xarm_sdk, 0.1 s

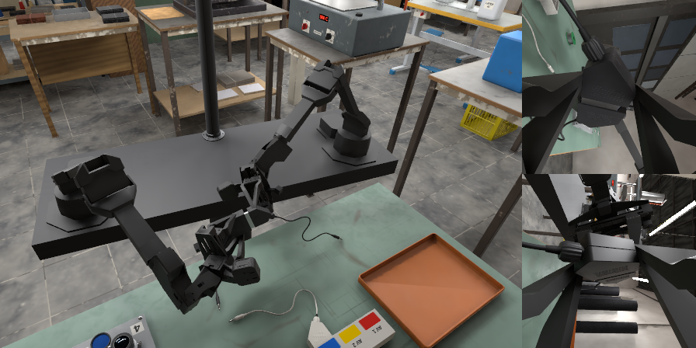R 430 -98 124, -71 70 4, -22 -28 93, 50. L 415 -47 137, 92 -38 8, -21 -30 93, 46. Camera 965 -256 718, -73 29 -62, 35 94 2
right.set_servo_cartesian([429.6, -98.5, 124.4, 87.5, 20.7, -135.7])
right.set_gripper_position(642)
left.set_servo_cartesian([415.3, -47.0, 137.2, 85.0, -20.8, 69.1])
left.set_gripper_position(591)

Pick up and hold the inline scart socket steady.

right.set_servo_cartesian([429.4, -98.3, 124.4, 87.6, 20.7, -135.6])
right.set_gripper_position(513)
left.set_servo_cartesian([415.1, -46.8, 137.2, 85.0, -20.7, 69.1])
left.set_gripper_position(463)
